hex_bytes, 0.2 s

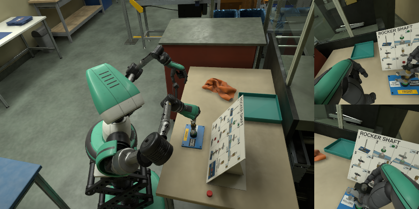R 101 868 877, 13 89 44, 96 0 -27, 14, tips 16 26 124, 15 67 126, 7 45 63, -10 43 56, -22 42 51. L 46 778 1060, 4 94 -34, -99 1 -11, 28, tips 16 -17 124, 15 -76 125, 7 -44 74, -10 -40 66, -21 -39 60. Base. Camera 1922, -8 66 75, 99 12 0

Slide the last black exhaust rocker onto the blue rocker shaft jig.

800802809800800800D797F87718207E789C822800800800800800800800800800800800800800800800B65800800800800800800800800800800800800800800800800800800
